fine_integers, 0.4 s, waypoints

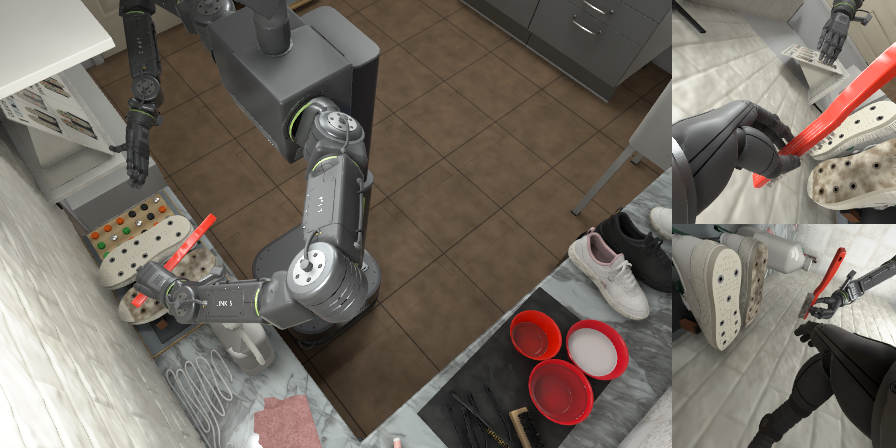R 414 -197 327, 91 0 -42, 0 100 0, 81, tips 13 -31 89, 18 110 90, 3 111 91, -11 111 88, -26 105 70. L 477 124 337, 14 -40 -91, -31 85 -43, 13, tips 13 -26 105, 21 -52 105, 5 -52 105, -9 -36 47, -18 -35 43. Base. Camera 417 661 1271, -30 -39 -87, -79 61 0
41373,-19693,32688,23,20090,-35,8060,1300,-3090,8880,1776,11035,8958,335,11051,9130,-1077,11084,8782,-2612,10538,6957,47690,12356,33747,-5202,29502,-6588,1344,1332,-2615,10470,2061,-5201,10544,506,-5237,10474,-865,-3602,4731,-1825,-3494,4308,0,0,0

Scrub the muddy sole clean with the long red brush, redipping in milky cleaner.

38404,-15829,30559,-38,19236,27,8060,1295,-1982,9788,1774,9805,9874,335,9832,10039,-1077,9876,9691,-2398,9517,7985,47667,12245,33785,-5202,29505,-6579,0,1532,-4915,9570,1777,-3962,10065,506,-4137,10074,-893,-3541,4707,-1791,-3494,4300,-29,-9,-4
